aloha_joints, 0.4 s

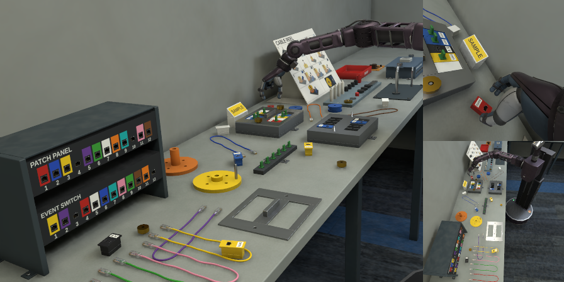R joints 95 82 -109 57 100 -42 -2, 453 -632 72, 0 1 -100, 91 -41 0, 46, tips 12 10 105, 20 68 105, 5 69 105, -8 34 55, -18 33 50. Torso joints 639. Base. Camera 1199 1094 529, -26 -91 -32, -95 29 -8
[1.663, 1.431, -1.900, 0.993, 1.747, -0.736, -0.041, 0.57, 0.012, 0.010, 0.105, 0.020, 0.068, 0.105, 0.005, 0.069, 0.105, -0.008, 0.034, 0.055, -0.018, 0.033, 0.050, 0.639, 0.000, 0.000, 0.000]

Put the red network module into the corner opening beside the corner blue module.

[1.711, 1.383, -2.091, 0.934, 1.861, -0.638, -0.063, 0.58, 0.012, 0.009, 0.105, 0.020, 0.069, 0.105, 0.005, 0.069, 0.105, -0.008, 0.034, 0.055, -0.018, 0.033, 0.050, 0.639, 0.000, 0.000, 0.000]
